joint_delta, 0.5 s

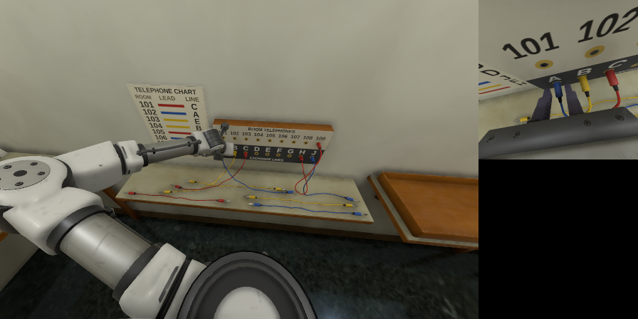R joints -77 108 102 121 -67 -45 -58, 769 134 185, 61 0 -79, -1 -100 0, 26. Torso joints 649. Base. Camera 250 8 683, 70 7 -71, 10 -99 0

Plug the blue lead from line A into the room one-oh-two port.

R458500442535450475555500 B500500500
